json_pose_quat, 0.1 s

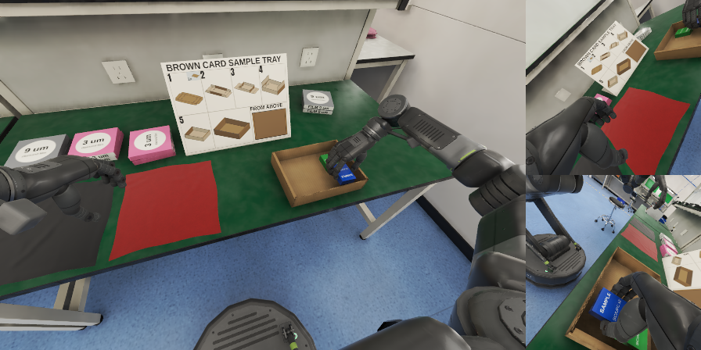R 450 -417 51, -10 0 -100, -1 100 0, 45, tips 15 16 124, 21 76 126, 4 76 125, -12 76 122, -28 71 109. L 427 195 192, 9 -4 -100, -88 47 -10, 59, tips 15 -10 124, 21 -84 125, 4 -84 125, -13 -84 121, -28 -87 109. Base. Head -17 43. Camera 147 -26 535, 58 -22 -78, -29 -96 5
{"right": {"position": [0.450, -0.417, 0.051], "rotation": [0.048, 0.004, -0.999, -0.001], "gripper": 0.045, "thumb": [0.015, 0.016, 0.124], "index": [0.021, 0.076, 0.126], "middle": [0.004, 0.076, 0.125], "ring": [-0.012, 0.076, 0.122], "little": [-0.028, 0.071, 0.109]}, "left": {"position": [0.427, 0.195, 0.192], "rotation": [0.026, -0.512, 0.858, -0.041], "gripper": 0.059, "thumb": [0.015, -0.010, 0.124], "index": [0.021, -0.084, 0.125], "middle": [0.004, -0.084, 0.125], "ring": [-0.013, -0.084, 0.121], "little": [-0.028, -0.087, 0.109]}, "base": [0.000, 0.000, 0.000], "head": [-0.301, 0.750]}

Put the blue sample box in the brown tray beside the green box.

{"right": {"position": [0.449, -0.418, 0.045], "gripper": 0.030, "thumb": [0.016, 0.031, 0.122], "index": [0.021, 0.067, 0.124], "middle": [0.004, 0.071, 0.124], "ring": [-0.012, 0.075, 0.122]}, "left": {"rotation": [0.025, -0.512, 0.858, -0.042], "ring": [-0.012, -0.084, 0.121], "little": [-0.028, -0.086, 0.109]}, "head": [-0.303, 0.750]}
